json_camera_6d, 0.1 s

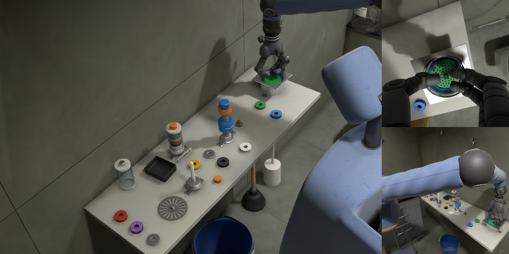R 350 -232 2094, 9 73 68, 87 -38 29, 17, tips 0 -21 159, 15 18 159, -15 21 161. Camera 1350, -10 -73 -67
{"arm": {"position": [0.350, -0.232, 2.094], "rotation": [-0.476, -0.565, 0.675, 0.875, -0.384, 0.295], "gripper": 0.017, "thumb": [0.000, -0.021, 0.159], "index": [0.015, 0.018, 0.159], "middle": [-0.015, 0.021, 0.161]}}

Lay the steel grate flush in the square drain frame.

{"arm": {"position": [0.348, -0.248, 2.079], "rotation": [-0.477, -0.562, 0.676, 0.874, -0.387, 0.295], "gripper": 0.018, "thumb": [0.000, -0.021, 0.159], "index": [0.015, 0.019, 0.160], "middle": [-0.015, 0.020, 0.161]}}
